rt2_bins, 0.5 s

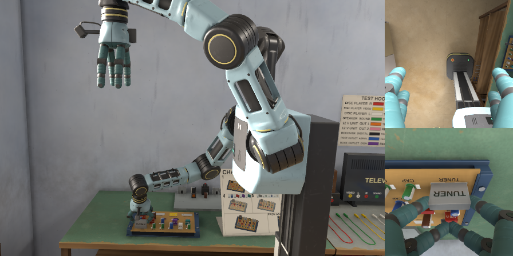R 456 -368 71, 0 -51 -86, 100 -2 1, 44, tips 18 -29 130, 19 31 131, -19 5 124, -19 -5 124. L 458 184 680, 0 0 -100, 0 -100 0, 112, tips 19 66 131, 19 -66 131, -19 -66 131, -19 66 131. Base. Camera 308 956 702, -5 -98 -17, -100 4 3

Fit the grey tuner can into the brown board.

0 129 128 134 128 128 128 131 128 91 144 128 179 158 128 154 146 128 102 145 129 127 128 128 128 128 0 128 128 128 128 128 128 128 128 128 128 128 128 128 128 128
